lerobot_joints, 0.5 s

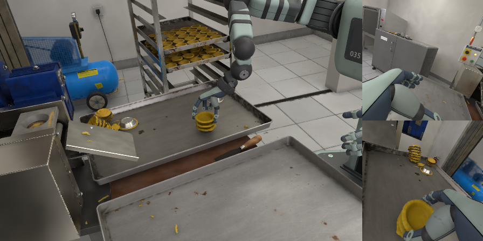R joints 111 42 51 116 69 39 47, 522 -265 53, 33 22 -92, 56 -83 0, 60, tips 13 5 105, 20 79 105, 5 76 105, -8 34 53. L joints 147 84 36 144 24 40 6, 480 209 257, 58 -73 -37, -79 -61 -4, 81, tips 13 10 103, 18 -89 104, 3 -89 105, -11 -90 102. Torso joints 471. Camera 956 505 606, -34 -77 -53, -88 46 -10
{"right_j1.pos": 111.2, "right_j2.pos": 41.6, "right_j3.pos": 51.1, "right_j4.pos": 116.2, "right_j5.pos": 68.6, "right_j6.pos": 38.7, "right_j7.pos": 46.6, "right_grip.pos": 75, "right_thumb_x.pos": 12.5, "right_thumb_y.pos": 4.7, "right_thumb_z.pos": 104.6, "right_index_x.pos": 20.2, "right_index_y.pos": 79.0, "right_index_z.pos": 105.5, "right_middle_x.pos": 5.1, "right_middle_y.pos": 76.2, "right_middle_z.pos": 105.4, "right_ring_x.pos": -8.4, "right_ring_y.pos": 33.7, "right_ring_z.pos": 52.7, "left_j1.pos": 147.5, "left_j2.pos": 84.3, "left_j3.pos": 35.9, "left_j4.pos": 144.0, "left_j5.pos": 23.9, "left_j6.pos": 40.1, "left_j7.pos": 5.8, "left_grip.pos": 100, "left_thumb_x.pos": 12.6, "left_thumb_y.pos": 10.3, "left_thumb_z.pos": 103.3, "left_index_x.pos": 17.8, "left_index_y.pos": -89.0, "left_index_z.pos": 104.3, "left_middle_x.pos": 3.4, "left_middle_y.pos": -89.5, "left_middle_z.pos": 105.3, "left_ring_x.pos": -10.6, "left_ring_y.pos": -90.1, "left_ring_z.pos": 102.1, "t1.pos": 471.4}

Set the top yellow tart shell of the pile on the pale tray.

{"right_j1.pos": 113.7, "right_j2.pos": 41.9, "right_j3.pos": 51.7, "right_j4.pos": 117.4, "right_j5.pos": 70.4, "right_j6.pos": 36.7, "right_j7.pos": 47.4, "right_grip.pos": 56, "right_thumb_x.pos": 12.8, "right_thumb_y.pos": 10.3, "right_thumb_z.pos": 104.6, "right_index_x.pos": 20.1, "right_index_y.pos": 74.1, "right_index_z.pos": 105.6, "right_middle_x.pos": 5.1, "right_middle_y.pos": 73.8, "right_middle_z.pos": 104.6, "right_ring_x.pos": -8.4, "right_ring_y.pos": 33.7, "right_ring_z.pos": 50.0, "left_j1.pos": 147.5, "left_j2.pos": 84.3, "left_j3.pos": 35.9, "left_j4.pos": 144.0, "left_j5.pos": 23.9, "left_j6.pos": 40.1, "left_j7.pos": 5.8, "left_grip.pos": 100, "left_thumb_x.pos": 12.6, "left_thumb_y.pos": 10.3, "left_thumb_z.pos": 103.3, "left_index_x.pos": 17.8, "left_index_y.pos": -89.0, "left_index_z.pos": 104.3, "left_middle_x.pos": 3.4, "left_middle_y.pos": -89.5, "left_middle_z.pos": 105.3, "left_ring_x.pos": -10.6, "left_ring_y.pos": -90.1, "left_ring_z.pos": 102.1, "t1.pos": 471.4}
